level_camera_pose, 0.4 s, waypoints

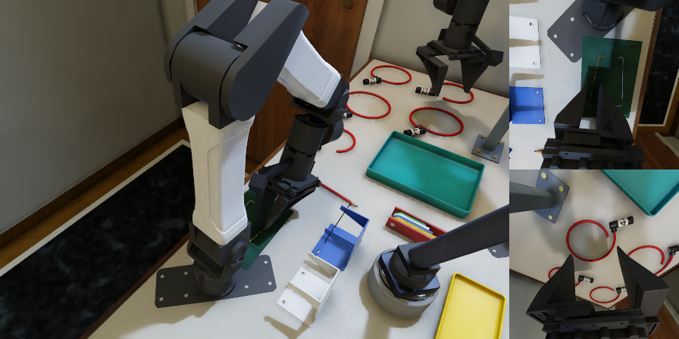R 476 415 693, 2 100 -6, -98 1 -18, 75. L 21 492 365, -25 92 -29, -73 1 68, 20. Camera 1331, 1 70 71, 100 -1 0
R619604423502600494402501482075 L505623341475592471427501568020

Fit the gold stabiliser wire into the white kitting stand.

L504625341473592472428500570013
